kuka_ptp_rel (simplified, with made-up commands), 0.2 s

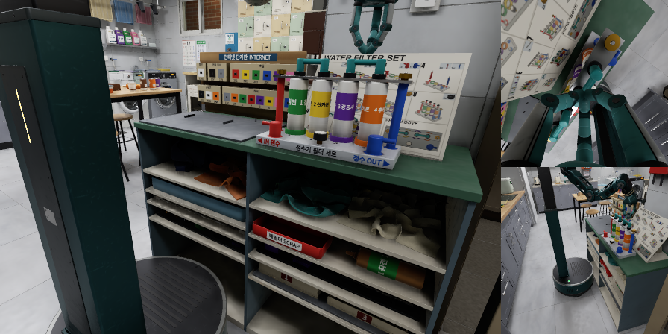R joints 62 52 68 35 -98 130, 403 -470 1030, 0 0 -100, -100 -1 0, 0, tips 0 -8 152, 7 4 153, -7 4 152. Torso joints 705. Base. Camera -370 -635 983, 79 51 -35, 55 -83 2

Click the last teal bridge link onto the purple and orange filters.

PTP_REL {A1 0.10, A2 -0.06, A3 2.75, A4 0.35, A5 -1.94, A6 1.34}
GRIP(23.6)
SET_thumb({thumb_x 0.0, thumb_y -23.4, thumb_z 3.2})
SET_index({index_x 21.0, index_y 12.5, index_z 3.3})
SET_middle({middle_x -21.3, middle_y 12.2, middle_z 4.6})
